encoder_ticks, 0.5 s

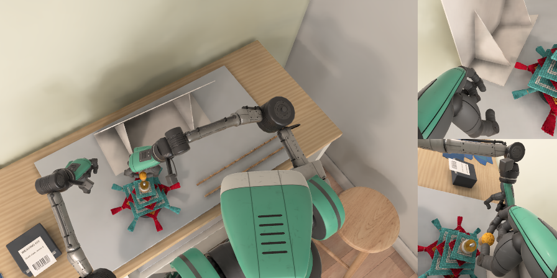R joints 120 12 -82 95 92 -66 28, 445 162 1036, 0 0 -100, 51 86 0, 9, tips 18 30 107, 18 63 108, 6 45 63, -10 42 56, -22 41 51. L joints 62 49 -22 85 88 -91 -20, 566 285 922, -19 -18 -97, -71 70 1, 22, tips 16 -21 107, 17 -73 108, 7 -44 74, -10 -40 66, -22 -40 59. Torso joints 168. Base. Camera -45 374 2261, 35 -33 -88, -57 -82 8
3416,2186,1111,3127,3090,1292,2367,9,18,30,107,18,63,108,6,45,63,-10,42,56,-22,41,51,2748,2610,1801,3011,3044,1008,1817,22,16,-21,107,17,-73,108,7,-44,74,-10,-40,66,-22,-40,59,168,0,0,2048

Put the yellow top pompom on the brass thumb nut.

3400,2197,1080,3160,3063,1325,2389,0,18,35,104,19,55,105,6,44,63,-11,42,56,-21,41,51,2748,2610,1800,3011,3043,1009,1816,22,16,-22,107,17,-72,107,7,-44,74,-10,-40,66,-22,-40,59,169,0,0,2048
